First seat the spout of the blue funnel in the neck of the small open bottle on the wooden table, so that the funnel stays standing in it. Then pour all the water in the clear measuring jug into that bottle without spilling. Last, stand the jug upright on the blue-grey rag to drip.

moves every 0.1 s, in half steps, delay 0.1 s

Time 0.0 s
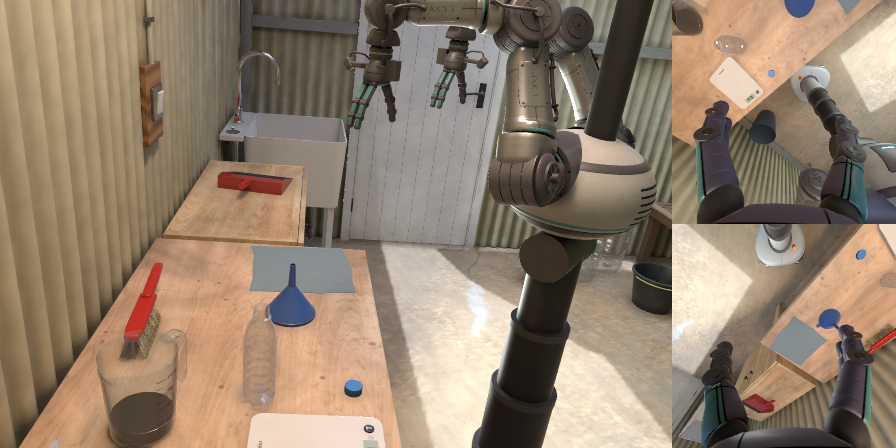C522 R562544533500600500432500427083t500450596i508549597m492549597e616508544 L520545480500600500568500573083t500550596i508451597m492451597e576504481

hold
R500504500 L500504500
R500512500e500514500 L500512500e500514500
R500526500e500528500 L500526500e500528500
R502538499e500538500 L500538500e500538500
R502548499e501540502 L502548499e501542502
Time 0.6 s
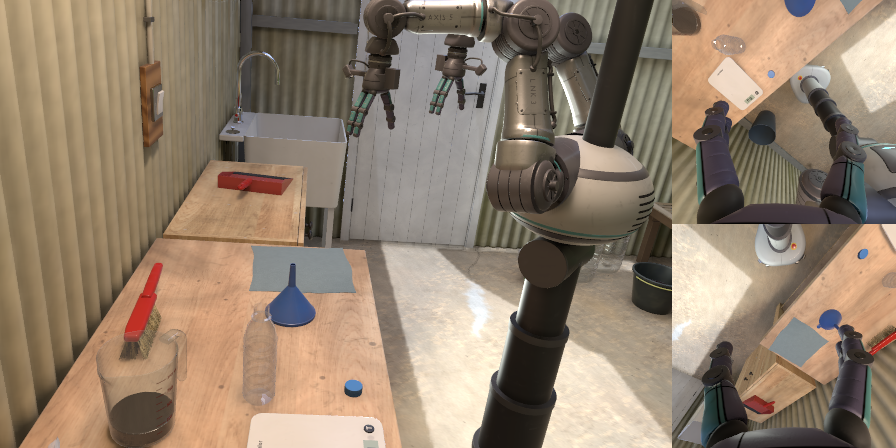C522 R562548533500600500432500427083t500450596i508549597m492549597e616511544 L520550480500600500568500573083t500550596i508451597m492451597e576507481

R500550500e501542502 L502550499e501542502
R500544500e500542500 L500544500e500542500
R500540500e500542500 L500540500e499542498
R500540500e500542500 L500540500e500542500
R502540499e500542500 L500540500e500542500
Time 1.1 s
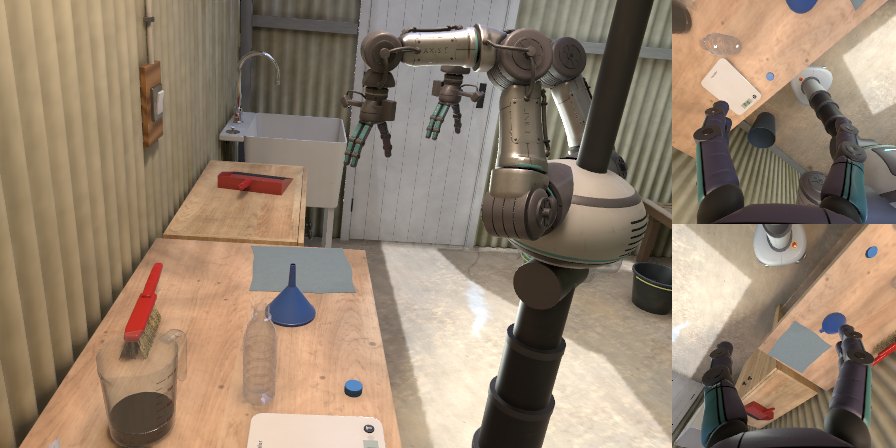C522 R562561533500600500432500427083t500450596i508549597m492549597e616522544 L520562480500600500568500573083t500550596i508451597m492451597e576518481

R502542499e500542500 L500544500e500542500
R500542500e500542500 L502542499e500542500
R500540500e500542500 L502538499e500542500
R500542500e500542500 L500540500e500542500
R500542500e500542500 L500542500e500542500
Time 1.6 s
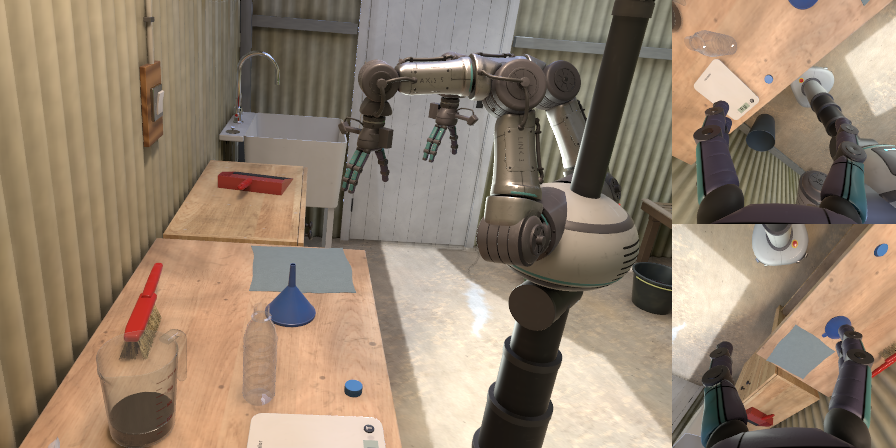C522 R562573533500600500432500427083t500450596i508549597m492549597e616536544 L520575480500600500568500573083t500550596i508451597m492451597e576532481

R500540500e500542500 L500540500e500542500
R502534499e499542498 L500534500e500542500
R502524499e499538496 L502526499e499538498
R499512498e499522496 L502514499e501522497
hold
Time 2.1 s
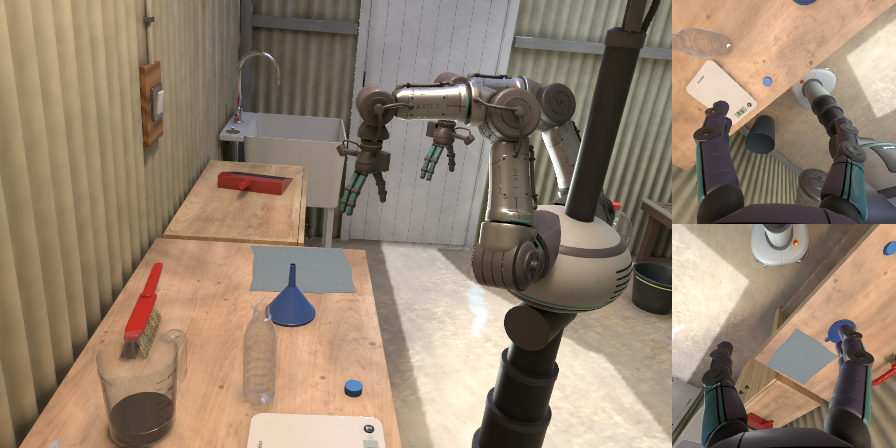C522 R562581533500600500432500427083t500450596i508549597m492549597e616545544 L521583480500600500568500573083t500550596i508451597m492451597e576541481

R500500500 L500500500
hold
hold
L485506495506500500500t500499500i500501500m500501500
L469512490517498500500t500496500i500504500m500504500
L446520479528496501500t500492500i500508500m500508500
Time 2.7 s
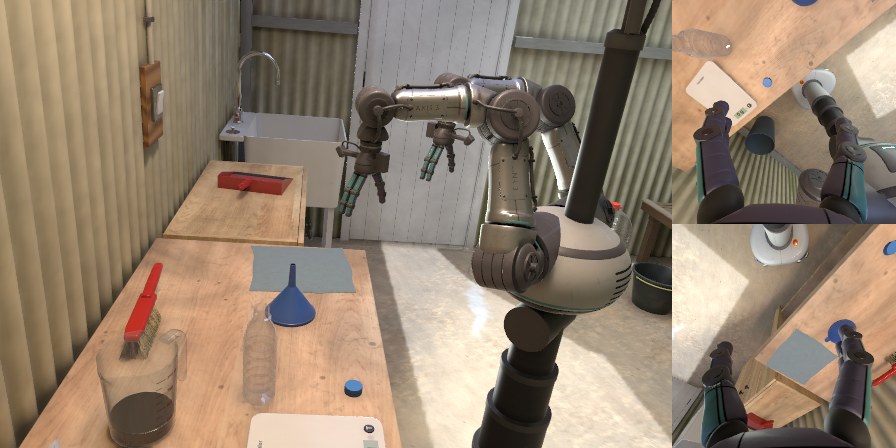C522 R562581533500600500432500427083t500450596i508549597m492549597e616545544 L520583479500600502568499573083t500550596i508451597m492451597e575541480

L426528471535496503500t500490500i500510500m500510500e427498456
L415536464536494506500t500489500i500511500m500511500e418510465
L411540459532492512500t500491500i500511500m500511500e418520467
L410540455526492519500t500493500i500511500m500511500e425522456
L413540452518494521500t500495500i500511500m500511500
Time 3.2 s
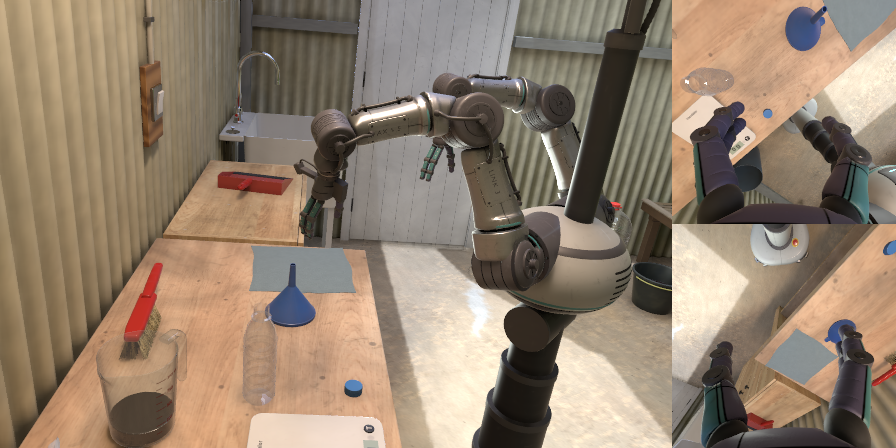C522 R562581533500600500432500427083t500450596i508549597m492549597e616545544 L497592471493594533565480573059t500536596i508466597m492466597e552543467

L416540449511494524500t500495500i500511500m500511500
L418540448504496528500t500494500i500505500m500505500
L419540446496498531500t500493500i500505500m500505500
L421540445489502534500t500492500i500504500m500504500
L422544442480508534500t500499500i500501500m500501500
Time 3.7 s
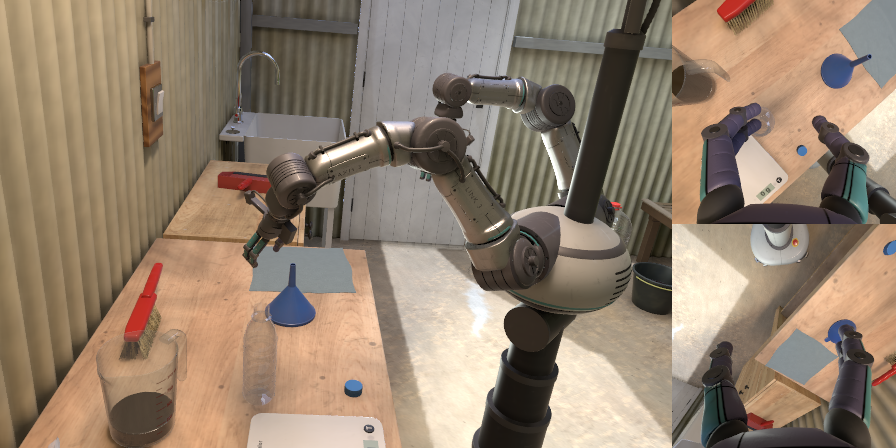C522 R562581533500600500432500427083t500450596i508549597m492549597e616545544 L477602458472588537566490574041t500529596i508476597m492476597e540550457

L424548442475512532500t500493498i500509498m500509498
L429552444470518530500t500498500i500501500m500501500
L434556445464524525500t500498500i500502500m500502500
L442560448462528518500t500498500i500498500m500498500
L452558453466526512500
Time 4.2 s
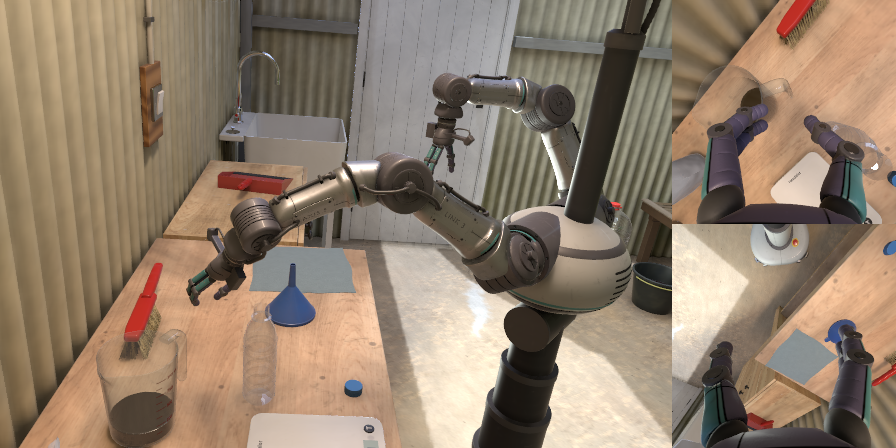C522 R562581533500600500432500427083t500450596i508549597m492549597e616545544 L456615443451584522574527562030t500523596i508481597m492481597e529564449

L466546463475520507500i500499500m500499500
L479530476484514502500
L490514491492508501500
L497504499
hold
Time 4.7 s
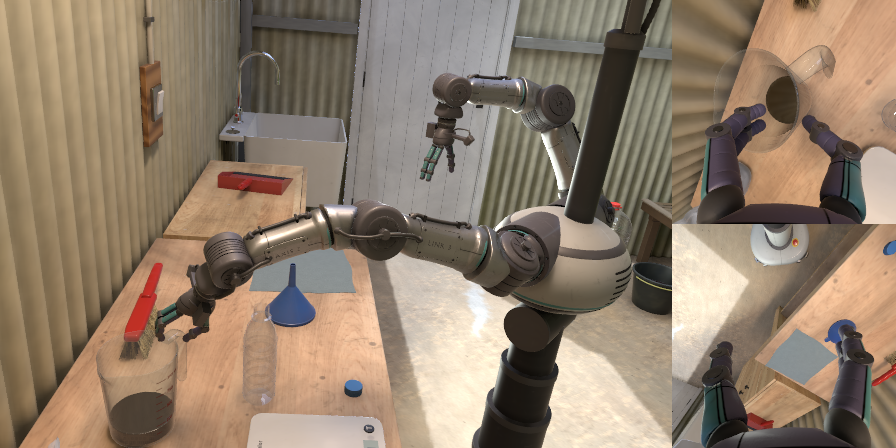C522 R562581533500600500432500427083t500450596i508549597m492549597e616545544 L448626434449585513581542541030t500521596i508480597m492480597e522580445

hold
L502504499
L504512499t500495499i500504499m500504499
L504522499t500499500i500501500m500501500
L502530499500502500500t500497500i500503500m500503500
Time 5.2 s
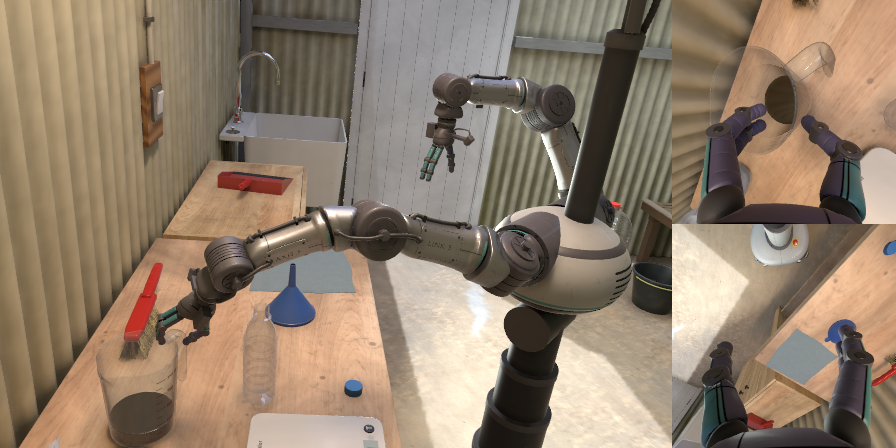C522 R562581533500600500432500427083t500450596i508549597m492549597e616545544 L448628434449585513581542541027t500519595i508481596m492481596e522580445

L501536497t500492498i500507499m500507499
L501538497t500500501i500500501m500500501
L502536499i500499500m500499500
L501532502t500502501i500500501m500500501
L500524500t500496500i500505500m500505500
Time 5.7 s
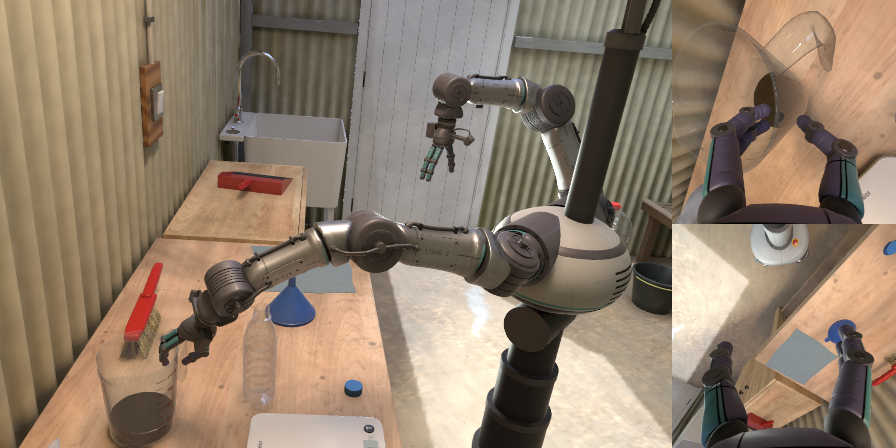C522 R562581533500600500432500427083t500450596i508549597m492549597e616545544 L449638434449585513581542541023t500517596i508483597m492483597e521585444

L502516499t500495500i500505500m500505500
Lt500495500i500506500m500506500
L500502500t500495500i500505500m500505500
Lt500495500i500505500m500500499
Lt500495500i500505500m500499500
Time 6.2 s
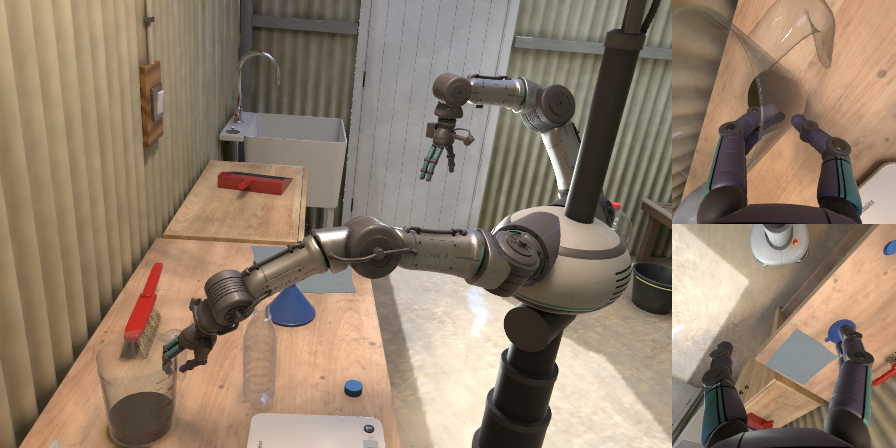C522 R562581533500600500432500427083t500450596i508549597m492549597e616545544 L449641434449585513581542540011t500511596i508490597m492489597e521587444

Lt500495500i500506500
Lt500495500i500505500
hold
L500500500t500490495i500509496m500510497
Lt500482487i500517490m500518492
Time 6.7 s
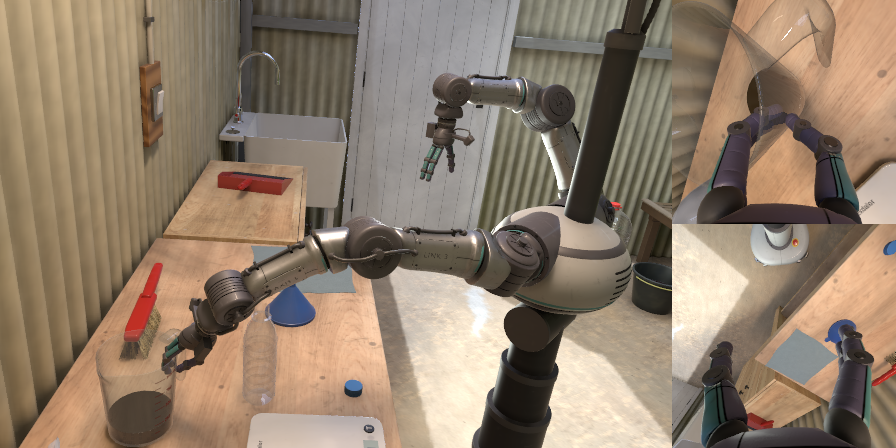C522 R562581533500600500432500427083t500450596i508549597m492549597e616545544 L449641434450585513581542540005t500506597i508493598m492487597e521587444

Lt500482487i500518489
Lt500481488i500519489m500512495
L500494500500500500500
L501486502t500482489
L501476508t500481487i500520488m500512495
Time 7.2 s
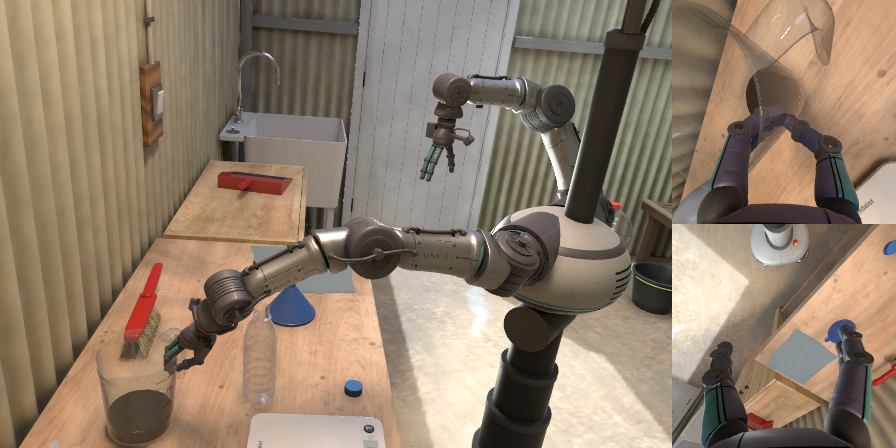C522 R562581533500600500432500427083t500450596i508549597m492549597e616545544 L448640434450586513582541540000t500504595i508494597m492493595e521587444

L504466518t500478484i500522486m500513494
L506462536500504500500t500476482i500525483m500513493
L508458554t500475480i500526481m500513493
L511460568499504503500t500476481
L514464576499504503500
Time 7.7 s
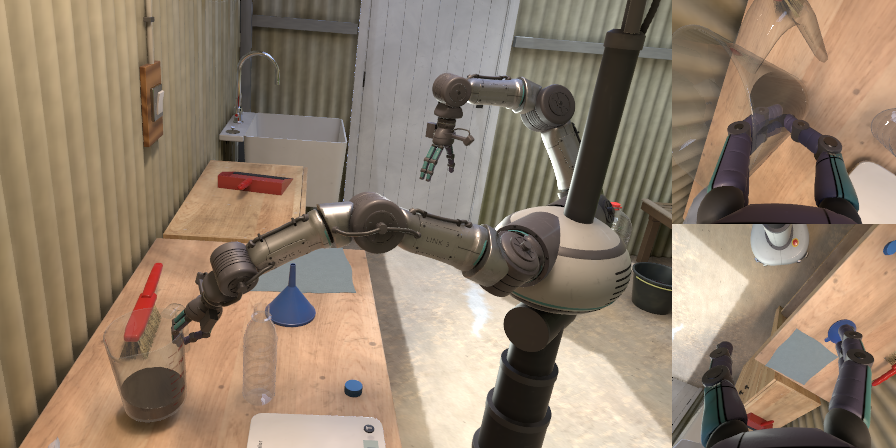C522 R562581533500600500432500427083t500450596i508549597m492549597e616545544 L450632443451586514582541539000t500504595i508494598m492494595e522579449

L518472581
L518480583
L522492581
L526504580501502502500
L530518574501504502500
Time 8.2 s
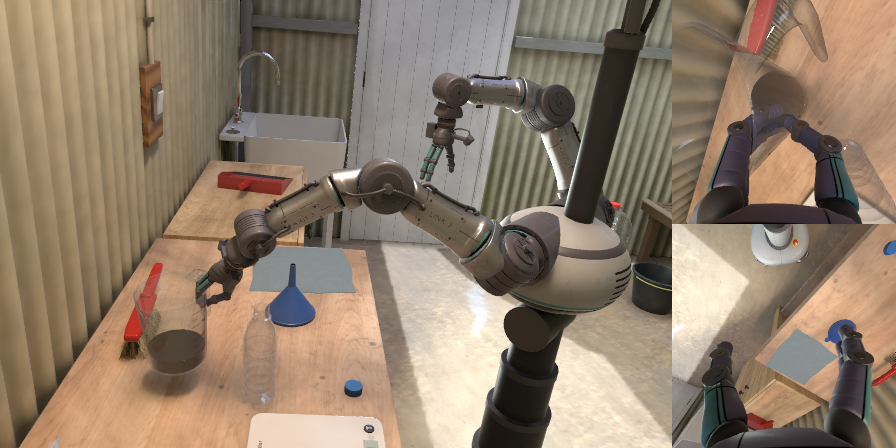C522 R562581533500600500432500427083t500450596i508549597m492549597e616545544 L455628465450586515583542537000t500504595i508494597m492494595e526568462

L533528569500506500500
L531536559500508500500
L525540546499508503500i500527480
L516538528499506503500
L509530514
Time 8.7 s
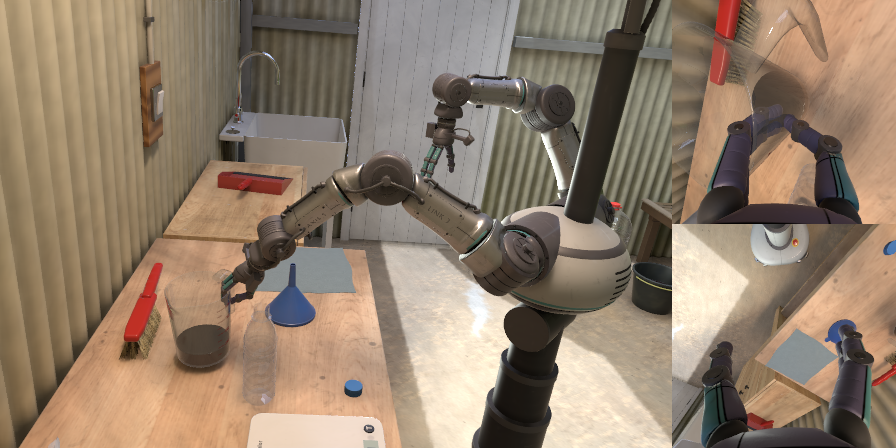C522 R562581533500600500432500427083t500450596i508549597m492549597e616545544 L462637481451585518585542532000t500504595i508494597m492494595e528567470

L504518505
L503510501500500500500t500481487i500522486m500510495
L500506500t500493497i500508497m500504499
Lt500501500i500499500m500501500
Lm500499500
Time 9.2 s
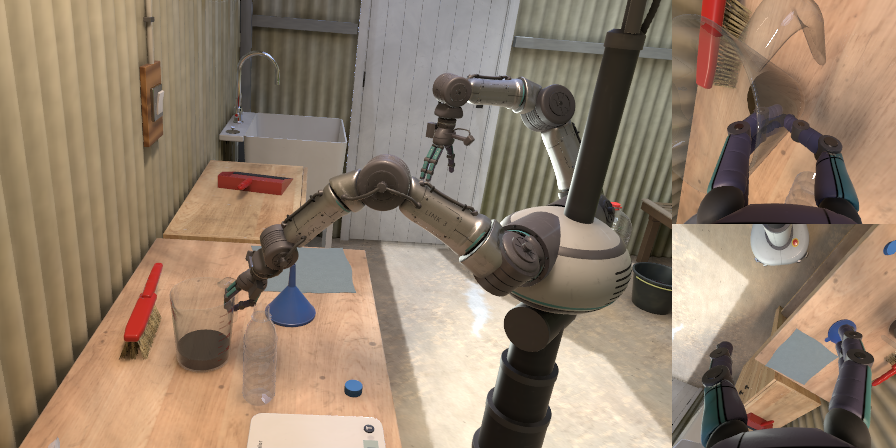C522 R562581533500600500432500427083t500450596i508549597m492549597e616545544 L463641482451585518585542532000t500505595i508494598m492493596e527569470

Lt500501500i500499500
hold
Lt500503499i500497499m500498499
Lt500508500i500492499m500493500
Lt500514500i500489499m500487500
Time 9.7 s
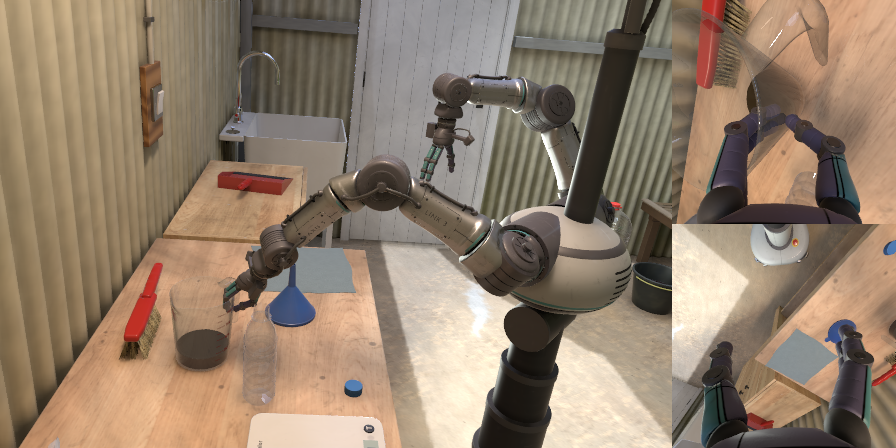C522 R562581533500600500432500427083t500450596i508549597m492549597e616545544 L463641482451585518585542532005t500507595i508491597m492490596e527569470

Lm500484501
Lt500507501
Lm500497501
Lm500503501
Lm500505500
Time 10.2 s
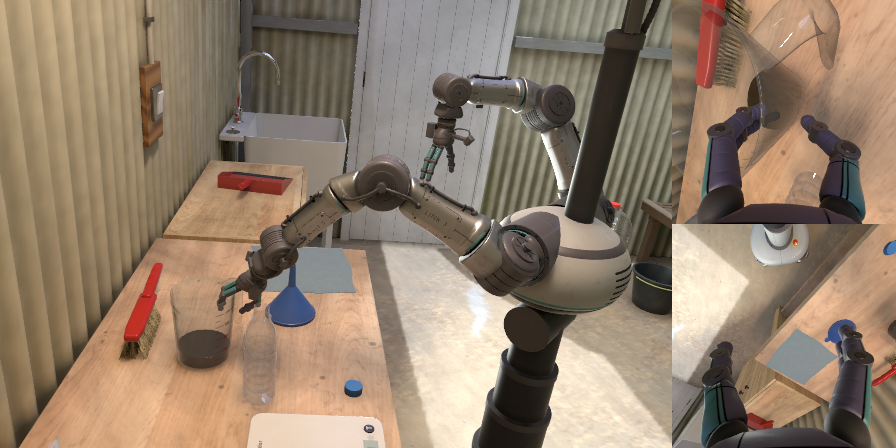C522 R562581533500600500432500427083t500450596i508549597m492549597e616545544 L463641482451585518585542532030t500520596i508481597m492476597e527569470

Lm500504500
hold
hold
L500490500
L500476500
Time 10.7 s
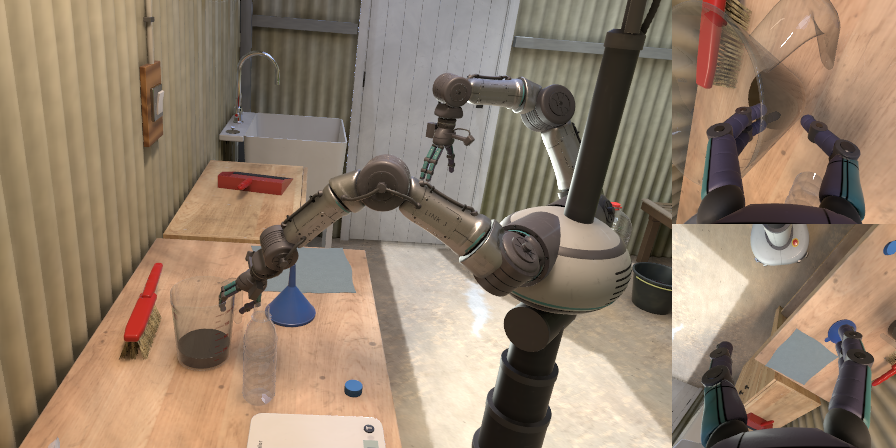C522 R562581533500600500432500427083t500450596i508549597m492549597e616545544 L463641482451585518585542532028t500520596i508481597m492480597e527569470

L502458499
L504448501503500501500t500502500i500499500m500499500e520470510
L514450510512498504500t500505500i500495500m500495500
L527462518521494512500t500508500i500492500m500492500
L545484525534490518500t500509500i500491500m500491500
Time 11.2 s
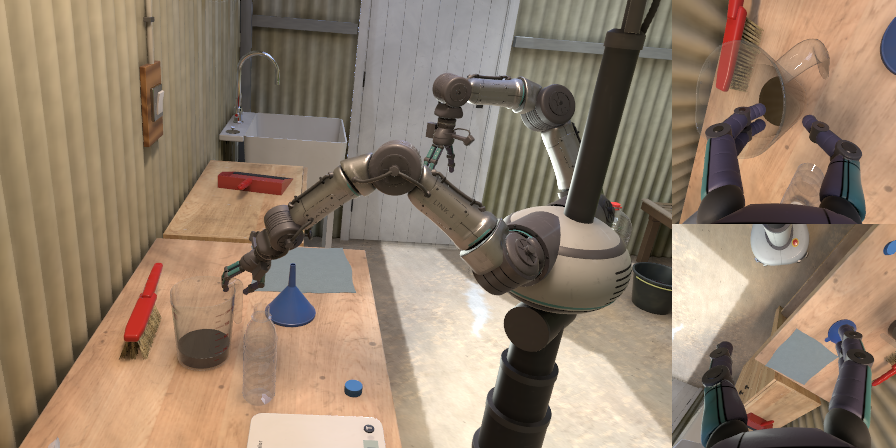C522 R562581533500600500432500427083t500450596i508549597m492549597e616545544 L465630483449583522584542535033t500522596i508479597m492479597e531562470

L560504532543490519500
L564516543548492521500e478570330
L562522548550492523500
L556530550554494521500
L548538545555498519500e483624451
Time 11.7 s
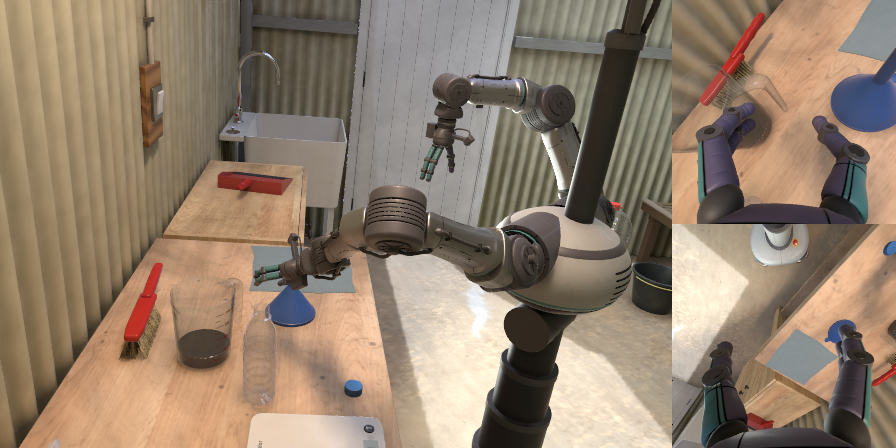C522 R562581533500600500432500427083t500450596i508549597m492549597e616545544 L480632494433557547572537558048t500530596i508471597m492471597e528572435

L535540539557506516500e486590490
L529542541556516510500e484566514
Re500500500 L523544541553528505500e484552527
L519544536546536503500
L515546531539540501500
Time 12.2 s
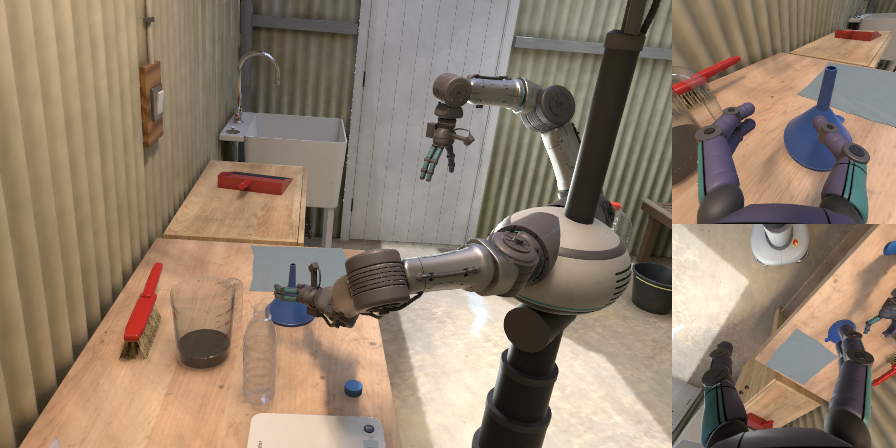C522 R562581533500600500432500427083t500450596i508549597m492549597e616546543 L488643506437520575578513561048t500530596i508471597m492471597e524595432

L514544527534542499500
L513536519525536498500
L510524511514524497500
L506512506506512498500
hold
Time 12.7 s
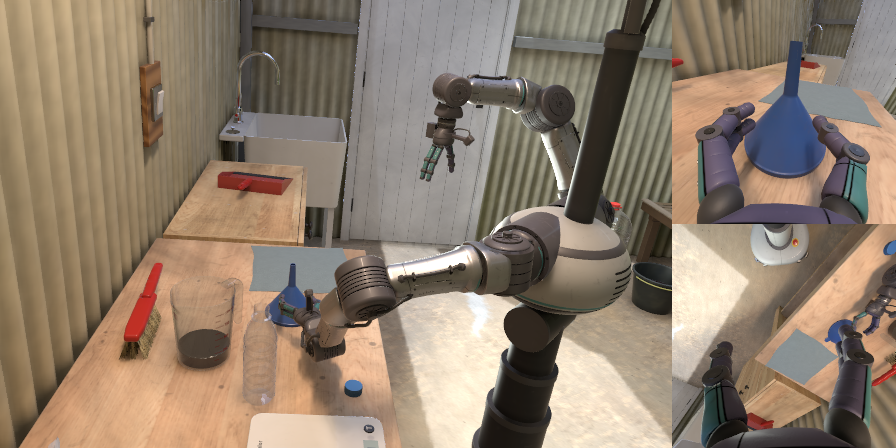C522 R562581533500600500432500427083t500450596i508549597m492549597e616546544 L492652511462501593593500538048t500530596i508471597m492471597e521605443

L500500500
hold
Lt500499500i500501500m500501500
L498498507t500498500
L495498517t500493500i500505500m500505500
L490496531t500498500i500502500m500502500
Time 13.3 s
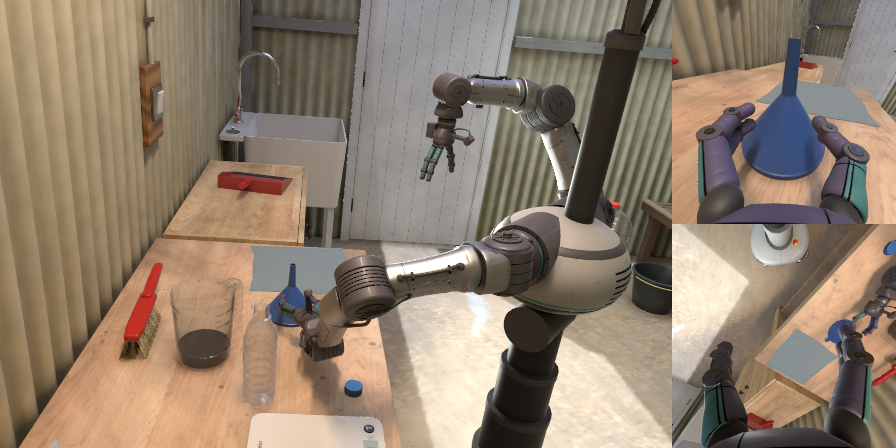C522 R562581533500600500432500427083t500450596i508549597m492549597e616546544 L491652512463501593593500537046t500529596i508471597m492472597e521605444

L486496539t500496500i500504500m500504500
L486498539t500501500i500500499m500500499
L489498534t500499500i500501500m500501500
L492498524t500496500i500504500m500504500
L495500515t500495499i500505500m500505500
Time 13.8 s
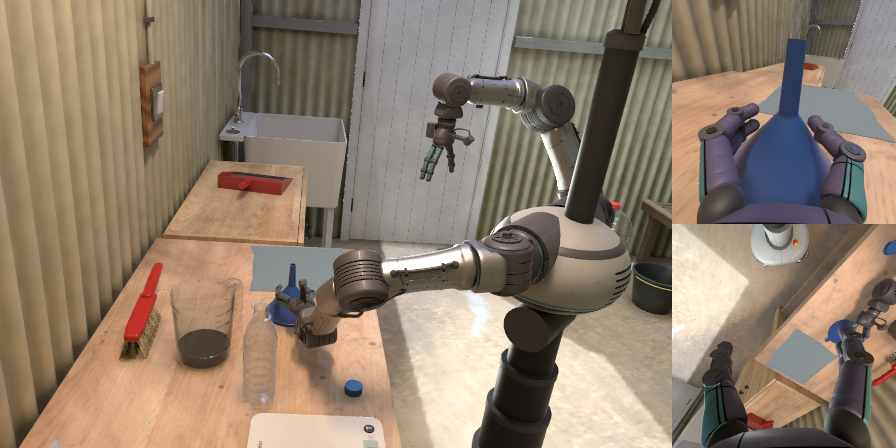C522 R562581533500600500432500427083t500450596i508549597m492549597e616546544 L488651522463501593593500537040t500526596i508475597m492475596e520606452

Lt500495500i500505500m500505500
Lt500495500i500505500m500505500
L500498500t500495500i500505500m500505500
Lt500501500i500505500m500500501
Li500505500m500499500
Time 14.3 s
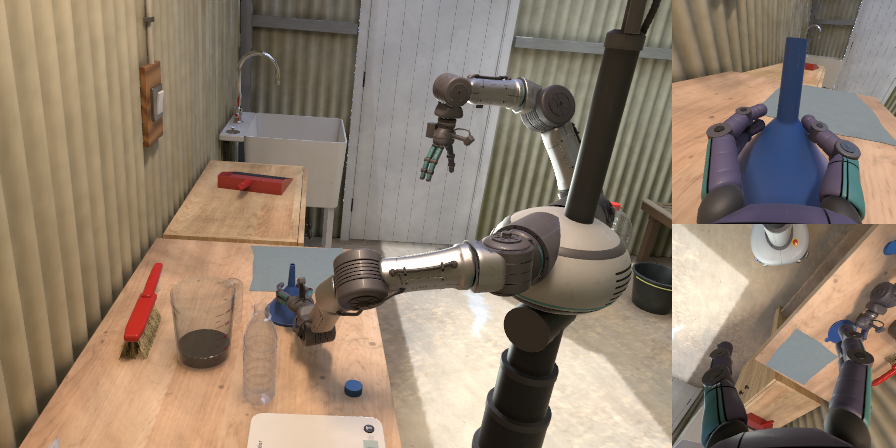C522 R562581533500600500432500427083t500450596i508549597m492549597e616546544 L488651523463501593593500537028t500520596i508482597m492480597e520607453

L500500500i500505500
Li500505500
Li500505500
Li500505500
Li500505500
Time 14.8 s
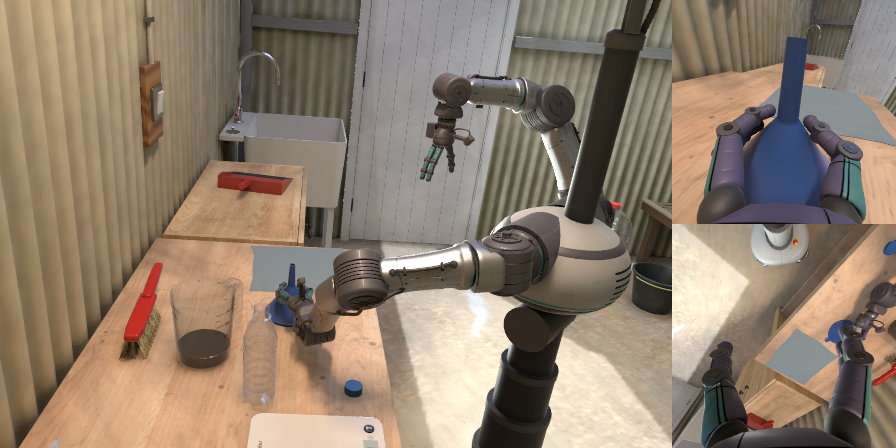C522 R562581533500600500432500427083t500450596i508549597m492549597e616546544 L487651523463501593593500537028t500522596i508488597m492478597e520607454

Li500505500
Li500505500
L501498502t500497499i500502499m500502499
L501492502t500492498i500504498m500505499
L500482500m500505499
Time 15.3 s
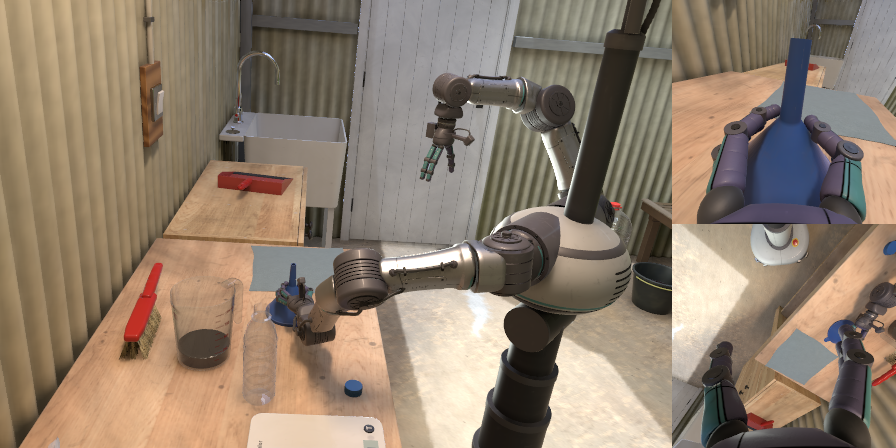C522 R562581533500600500432500427083t500450596i508549597m492549597e616546544 L488651523463501593593500537025t500522596i508492597m492479597e520607454

L501470496489500500500t500493499i500504498m500505500
L504462494477500500500t500496500i500504499m500504500
L507460491461500499500t500496499i500504499m500504499
L511462488446500498500t500501501i500499501m500501500
L516462486437504497500t500498502i500502502m500503501
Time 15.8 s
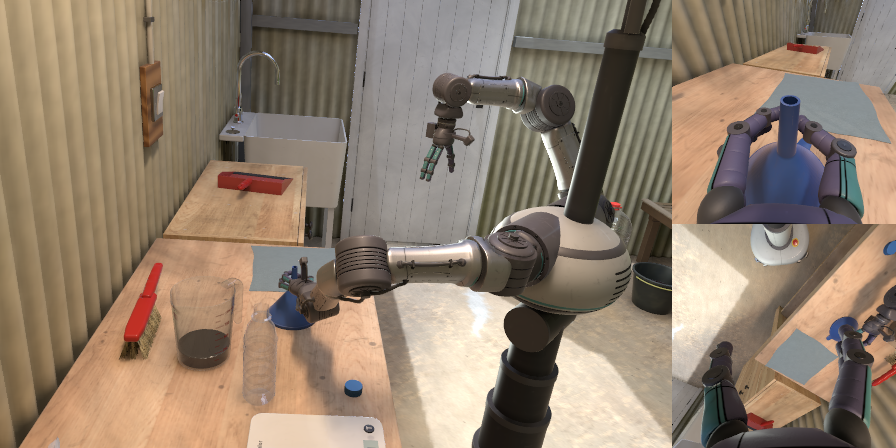C522 R562581533500600500432500427083t500450596i508549597m492549597e616546544 L489642521463526589593509536011t500513594i508497595m492486596e520593445

L519460483435508495500
L515454476434508498500t500497501m500503501
L508446469432508501500t500494500m500505500
L504442463432508501500t500494500m500505500
L503440461434510498500t500494500m500506500
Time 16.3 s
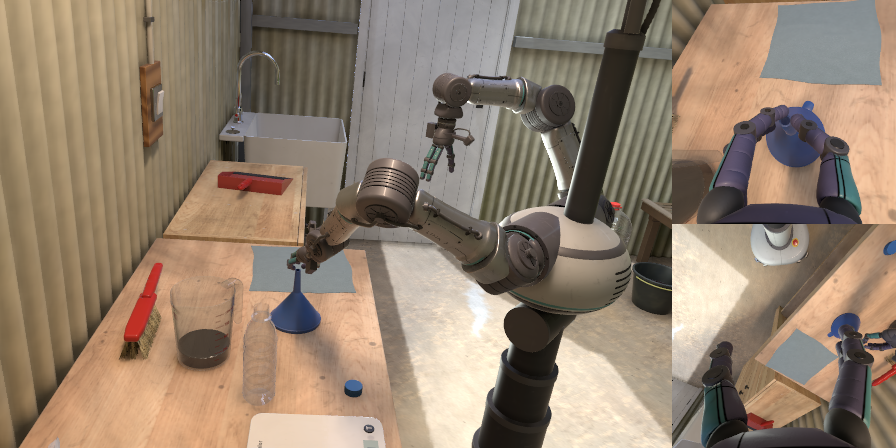C522 R562581533500600500432500427083t500450596i508549597m492549597e616546544 L492632515469571564595524520005t500510596i508498597m492489597e526567451

L502440459434512498500t500494500m500505500
L502442457434512500500t500495500m500506500
L500446453434512500500m500506500
L499450449434514500500t500494497i500504498m500504498
L497454444432512500500t500491495i500507496m500505497
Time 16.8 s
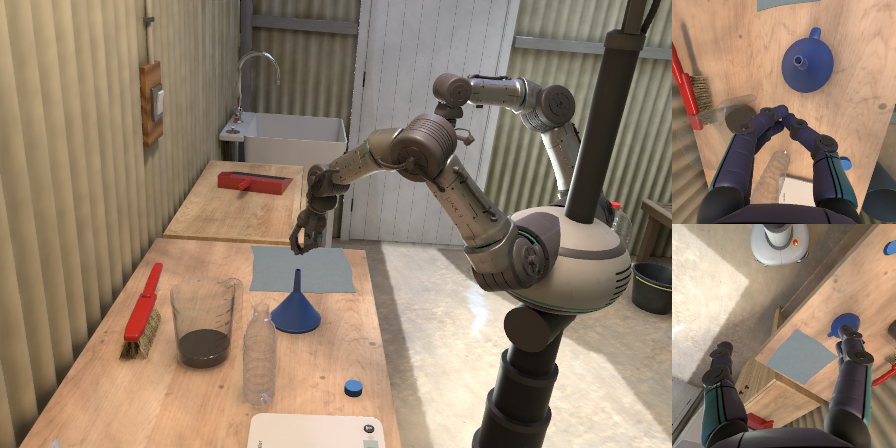C522 R562581533500600500432500427083t500450596i508549597m492549597e616546544 L492617502473595514596528493000t500504597i508498597m492497597e539551461

L496458442432510500500t500492496i500506497e517492536
L494466441432508500500t500496498i500504498m500502499
L491474438432508500500i500503499
L488480434432504501500
L485484433433502502500
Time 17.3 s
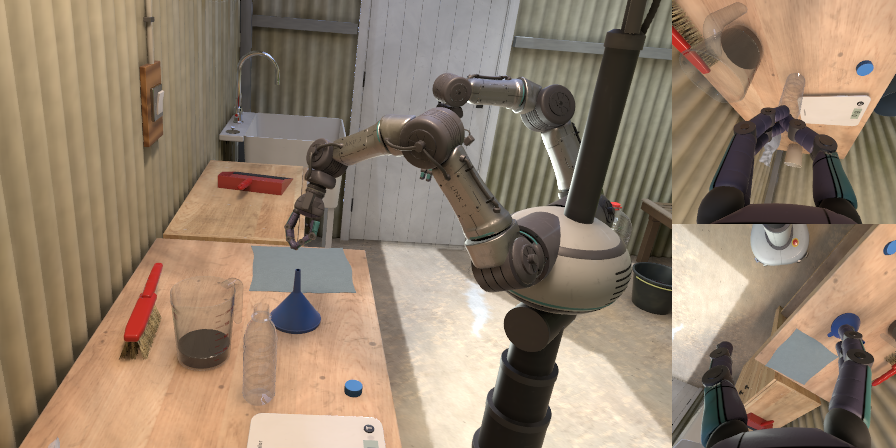C522 R562581533500600500432500427083t500450596i508549597m492549597e616545544 L490607485472586458594516470000t500502596i508499597m492497596e544549472

L481490435434498504500
L479494435434494504500
L476494437434490504500
L474494437435486508500
L473496435438482511500
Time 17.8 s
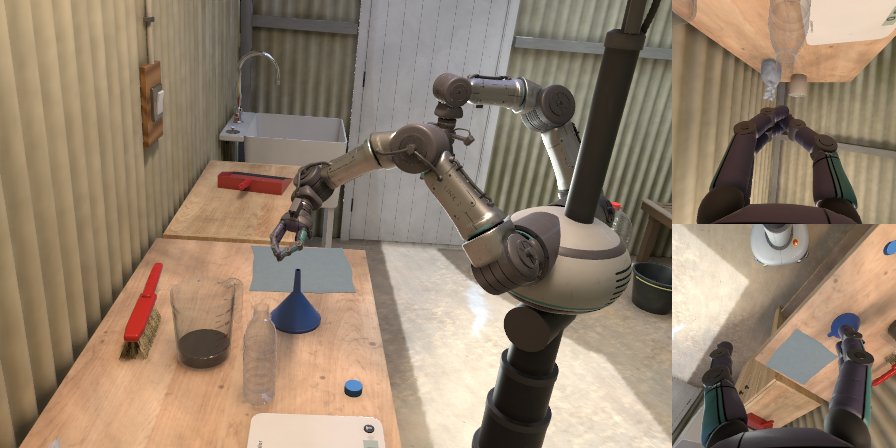C522 R562581533500600500432500427083t500450596i508549597m492549597e616545544 L484604465474538411596499472000t500502596i508498597m492497596e540560486

L472496438443480512500e454570514
L475504447453480510500
L482512460467484509500
L490516478481490507500
L497516492
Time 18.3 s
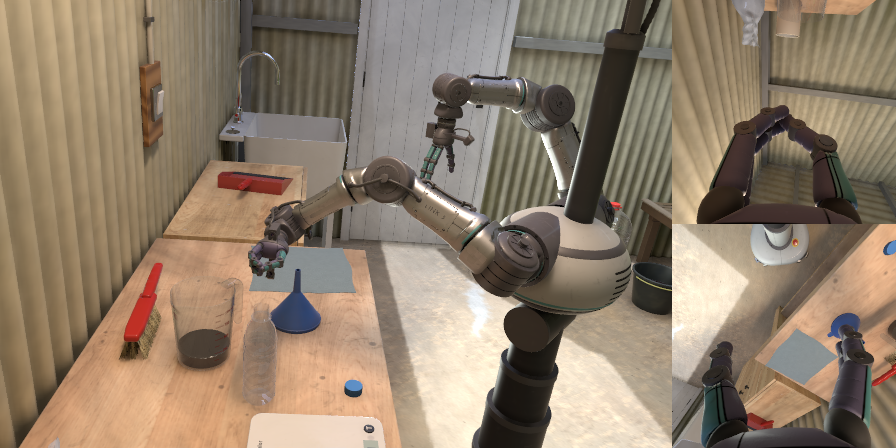C522 R562581533500600500432500427083t500450596i508549597m492549597e616545544 L479605453487502401599500487000t500502596i508498597m492497596e532574488

L499510498
hold
hold
L504502505499504492500
L506506511497508484500t500503500i500497500m500496501
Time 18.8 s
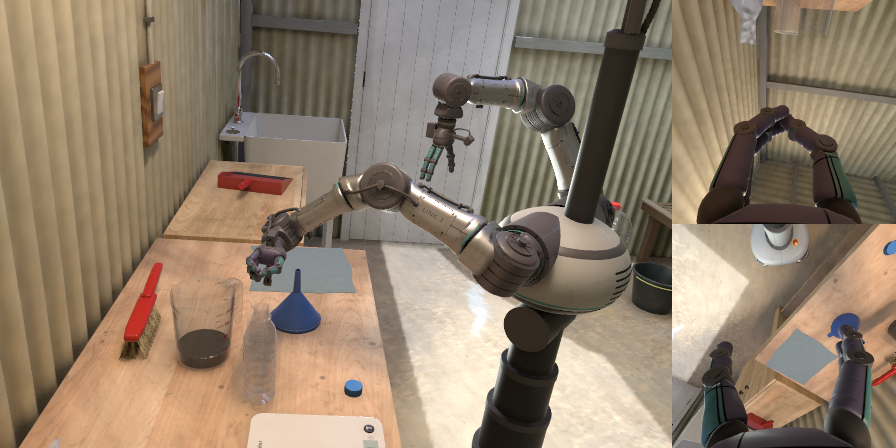C522 R562581533500600500432500427083t500450596i508549597m492549597e616545544 L478607453487500401599499487000t500502596i508498597m492497596e531577488

L511510519494516472500t500516502i500484501m500484502
L514514529491522463500t500526501i500478501m500476501
L518518534488524455500t500525500i500476500m500477500
L521522535485524452500i500483499
L521526535483524451500
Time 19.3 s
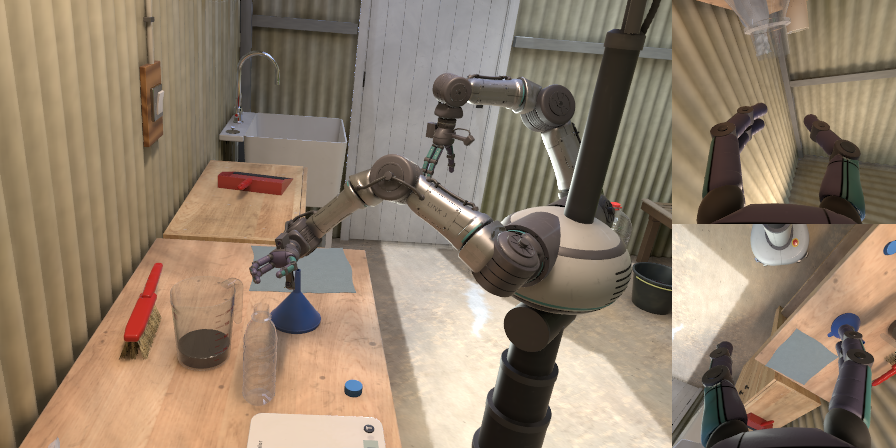C522 R562581533500600500432500427083t500450596i508549597m492549597e616545544 L482610460470499405590467472038t500526597i508478598m492476598e535575492

L523528534481520452500e516496516
L525530534478518450500
L525532534476514451500
L526534533472510450500
L526538531470508451500
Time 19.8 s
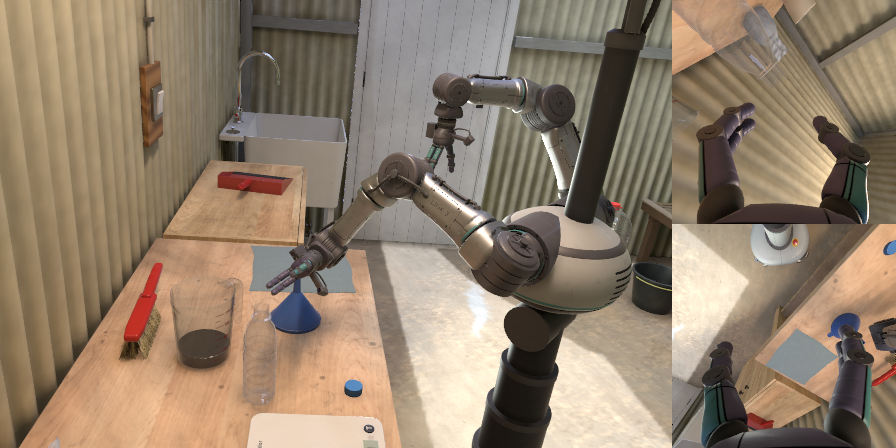C522 R562581533500600500432500427083t500450596i508549597m492549597e616545544 L488619469454498411560425470048t500530596i508471597m492471597e540575497

L526540531470506451500
L526542533469504454500
L526540533469502454500
L525540534468502452500e500536511
L523538534466504452500e503532509
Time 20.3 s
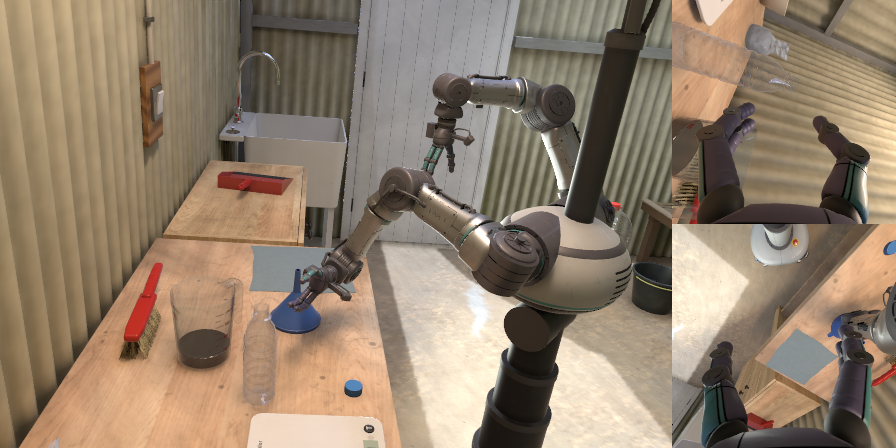C522 R562581533500600500432500427083t500450596i508549597m492549597e616545544 L495629478449495414519402494048t500530596i508471597m492471597e542583503

L521536535466504452500e507536513
L520534540467506454500e509536514
L518532540467508454500e508534512
L517530543465510455500
L513526544465512455500
